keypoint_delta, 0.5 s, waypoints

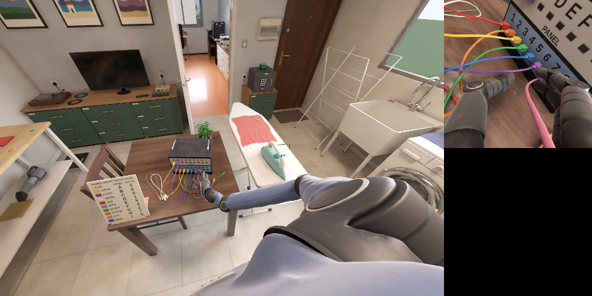R -191 943 667, -51 41 76, 60 -46 66, 39, tips 0 -18 177, 15 42 177, -15 45 178. Base. Camera 1738, 0 69 73, 100 0 0

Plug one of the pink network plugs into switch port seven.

R503499511493508491506497507t500500500i500519500m500503500 B500500500
